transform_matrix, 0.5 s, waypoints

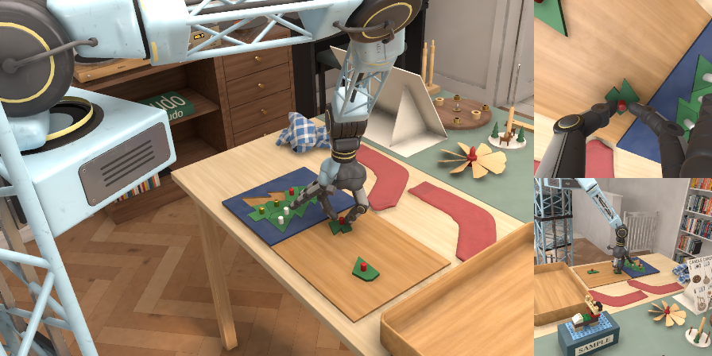R 724 -58 43, -1 6 -100, -13 99 6, 18, tips 0 -22 176, 30 124 157, 0 19 178, -30 124 157. Camera -253 -632 861, 66 55 -52, 59 -80 -9
matrix: -0.991 -0.134 -0.008 0.724 -0.134 0.989 0.058 -0.058 0.000 0.058 -0.998 0.043; gripper: 0.018; thumb: 0.000 -0.022 0.176; index: 0.030 0.124 0.157; middle: 0.000 0.019 0.178; ring: -0.030 0.124 0.157

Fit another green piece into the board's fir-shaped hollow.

matrix: -0.991 -0.134 -0.007 0.723 -0.134 0.989 0.057 -0.058 -0.001 0.058 -0.998 0.044; gripper: 0.000; thumb: 0.000 -0.011 0.173; index: 0.030 0.123 0.159; middle: 0.000 0.003 0.173; ring: -0.030 0.123 0.159
